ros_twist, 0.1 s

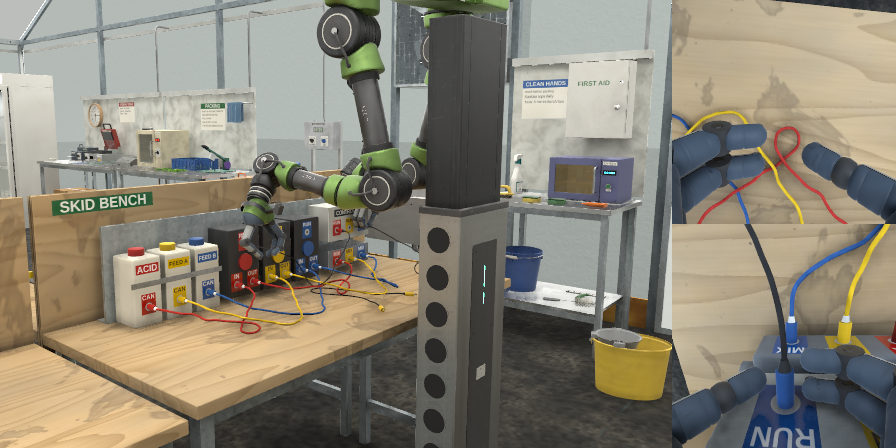R 527 -416 158, 3 -8 -100, -6 99 -8, 23, tips 0 -21 129, 12 19 130, -12 19 131. L 262 333 203, -26 0 -97, 0 100 0, 24, tips 0 21 130, 12 -20 130, -12 -20 130. Base. Camera -920 1420 546, 65 -74 -16, -75 -66 0

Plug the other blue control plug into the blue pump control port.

right_twist: {linear: {x: 0.000, y: 0.000, z: 0.000}, angular: {x: 0.00, y: 0.00, z: 0.00}}
right_gripper: {position: 0.024}
right_thumb: {thumb_x: 0.000, thumb_y: 0.000, thumb_z: 0.000}
right_index: {index_x: 0.000, index_y: 0.000, index_z: 0.000}
right_middle: {middle_x: 0.000, middle_y: 0.000, middle_z: 0.000}
left_twist: {linear: {x: 0.000, y: 0.000, z: 0.000}, angular: {x: 0.00, y: 0.00, z: 0.00}}
left_gripper: {position: 0.024}
left_thumb: {thumb_x: 0.000, thumb_y: 0.000, thumb_z: 0.000}
left_index: {index_x: 0.000, index_y: 0.000, index_z: 0.000}
left_middle: {middle_x: 0.000, middle_y: 0.000, middle_z: 0.000}
cmd_vel: {linear: {x: 0.000, y: 0.000}, angular: {z: 0.00}}
